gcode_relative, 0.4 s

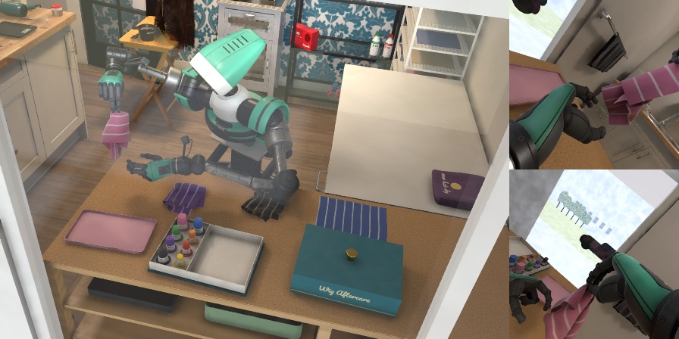R 641 -70 1145, 39 35 -85, 64 56 52, 0, tips 15 42 122, 23 52 124, 7 52 124, -10 43 56, -22 41 51. L 624 -7 956, 4 -99 -14, -100 -4 0, 50, tips 15 -15 125, 24 -79 125, 6 -79 125, -10 -40 66, -21 -39 60. Base. Camera 1556 1143 1993, -67 -46 -59, -60 79 7

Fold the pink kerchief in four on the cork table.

T2 G91 G1 X0.0 Y0.0 Z0.0 A0.0 B0.0 C0.0 S49.7
